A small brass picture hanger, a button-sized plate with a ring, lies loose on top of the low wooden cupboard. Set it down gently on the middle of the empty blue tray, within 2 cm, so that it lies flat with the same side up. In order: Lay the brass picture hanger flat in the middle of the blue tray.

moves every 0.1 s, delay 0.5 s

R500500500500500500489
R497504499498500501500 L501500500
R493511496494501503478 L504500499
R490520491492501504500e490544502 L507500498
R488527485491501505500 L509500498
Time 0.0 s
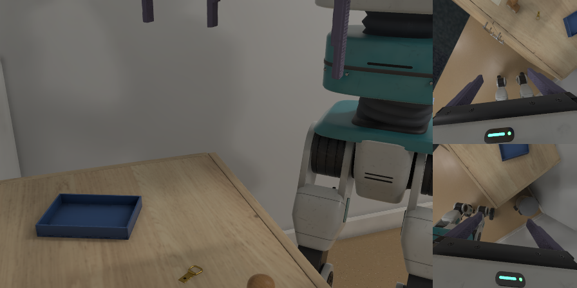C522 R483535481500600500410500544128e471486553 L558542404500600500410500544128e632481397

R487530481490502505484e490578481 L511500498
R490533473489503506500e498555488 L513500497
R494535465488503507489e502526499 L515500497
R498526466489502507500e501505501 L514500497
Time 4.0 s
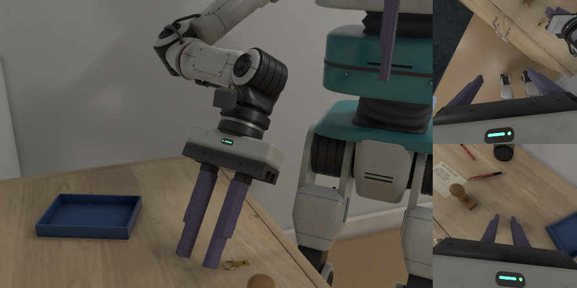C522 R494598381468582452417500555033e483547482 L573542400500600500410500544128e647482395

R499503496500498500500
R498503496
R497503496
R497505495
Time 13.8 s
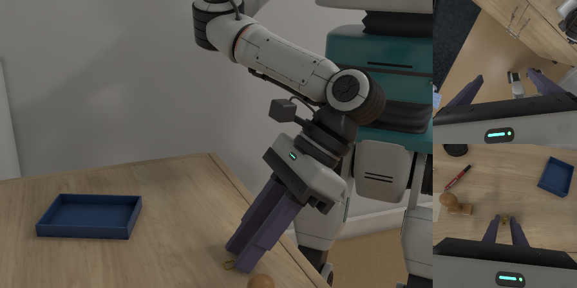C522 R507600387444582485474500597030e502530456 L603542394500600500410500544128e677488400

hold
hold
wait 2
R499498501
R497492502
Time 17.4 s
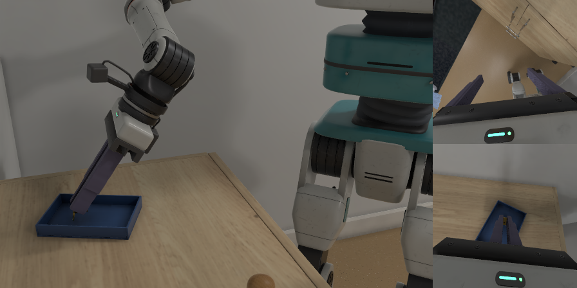C522 R447596415445582485474500596010e466522495 L603542394500600500410500544128e677488400

hold
hold
hold
hold
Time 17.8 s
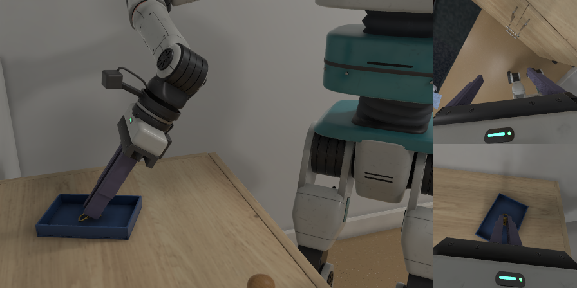C522 R451599416445582485474500596010e467523495 L603542394500600500410500544128e677488400

hold
R500501501
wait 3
R499501500500500500511
hold
hold
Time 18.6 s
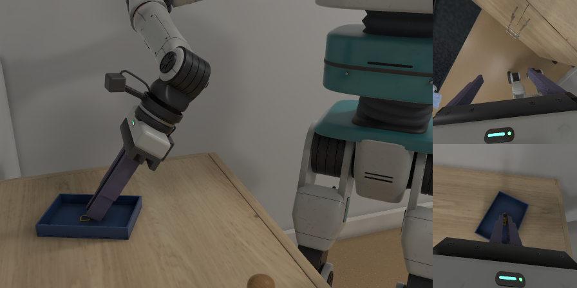C522 R451599416444582485474500596010e467523495 L603542394500600500410500544128e677488400

hold
R501499500
R501494501
R503485501500500500519
R505476501
R506469501500500500520
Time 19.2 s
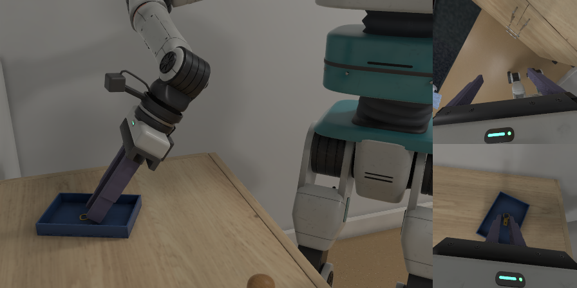C522 R451599416444582485474500596021e467523495 L603542394500600500410500544128e677488400

R507466501
R507467502
R506472502
R504480501
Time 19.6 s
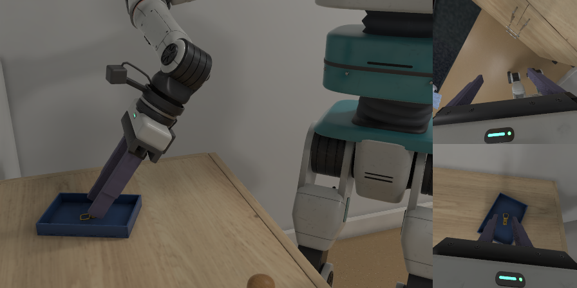C522 R452594416444582485474500596040e466521496 L603542394500600500410500544128e677488400

R502488500
R501494500
R501497500
hold
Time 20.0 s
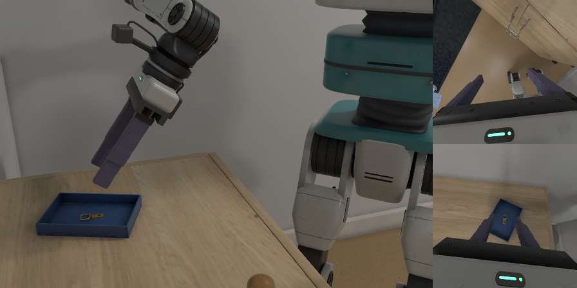C522 R455580417445582485473500596060e465516497 L603542394500600500410500544128e677488400

hold
hold
hold
hold
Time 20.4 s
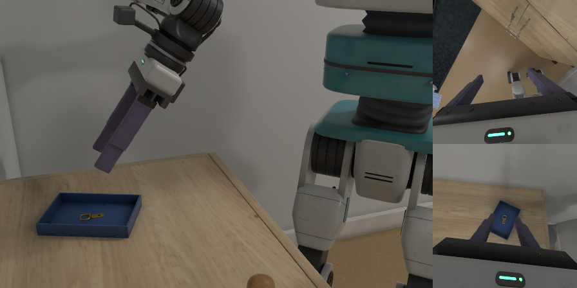C522 R456576417445582485474500596060e465514497 L603542394500600500410500544128e677488400

hold
hold
hold
hold
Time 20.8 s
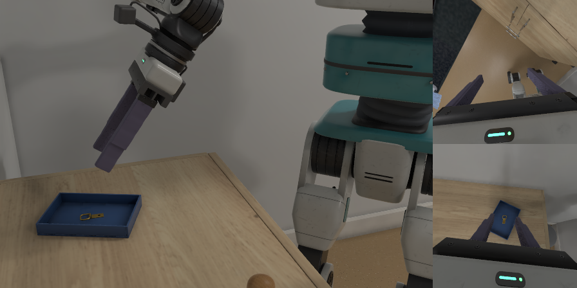C522 R456576417444582485474500596060e465514497 L603542394500600500410500544128e677488400

hold
hold
hold
hold
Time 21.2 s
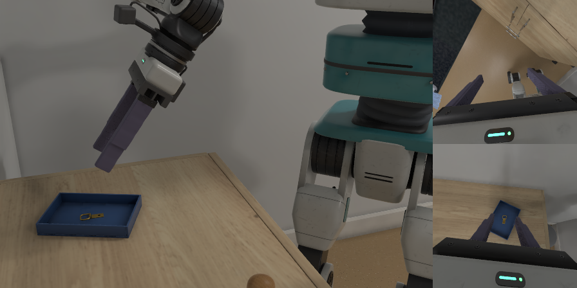C522 R456576417444582485474500596060e465514497 L603542394500600500410500544128e677488400

done
